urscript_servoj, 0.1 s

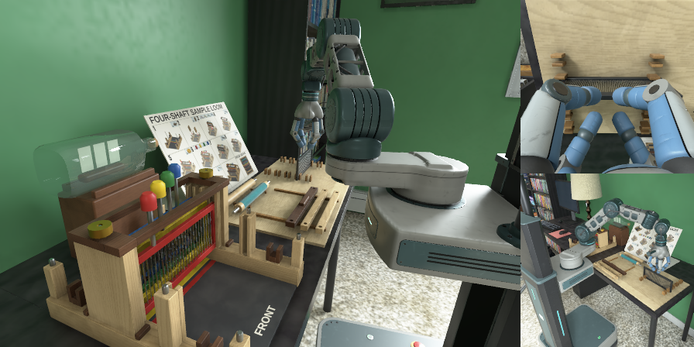R joints -9 82 44 69 0 67 -110, 363 -440 124, 0 0 -100, 80 59 0, 27, tips 0 -23 157, 23 0 157, 0 23 156, -22 0 156. Torso joints 509. Base. Camera 268 679 388, 23 -92 -33, -97 -25 2
servoj([-0.1545, 1.4369, 0.7675, 1.2028, -0.0073, 1.1718, -1.9121])
rq_move(212)
set_thumb([0.000, -0.023, 0.157])
set_index([0.023, 0.000, 0.157])
set_middle([0.000, 0.023, 0.156])
set_ring([-0.022, 0.000, 0.156])
set_torso([0.509])
set_base([0.000, 0.000, 0.0000])

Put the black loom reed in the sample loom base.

servoj([-0.1595, 1.4409, 0.7656, 1.2067, -0.0062, 1.1647, -1.9124])
rq_move(208)
set_thumb([0.000, -0.024, 0.157])
set_index([0.024, 0.000, 0.157])
set_middle([0.000, 0.025, 0.157])
set_ring([-0.025, 0.000, 0.157])
set_base([0.000, 0.000, 0.0004])
